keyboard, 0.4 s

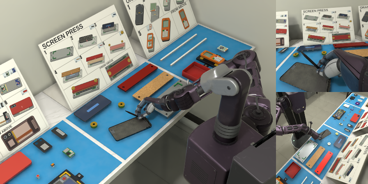R 6 1070 1074, -63 71 -30, -46 -4 88, 2, tips 13 32 104, 21 47 105, 4 46 104, -8 34 49, -17 32 45. Base. Camera 1105, 0 66 75, 100 0 0

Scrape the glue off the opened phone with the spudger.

> a51 r2 s26 x2
